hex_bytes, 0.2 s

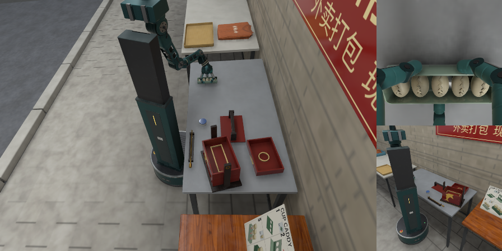R 37 1295 1610, 0 100 0, -84 0 54, 64, tips 0 -36 151, 32 18 151, -42 24 152. Base. Camera 2121, -7 75 65, 100 10 0

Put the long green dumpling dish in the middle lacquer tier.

800800800800800800AAA8007F580F800800800800800800800800800
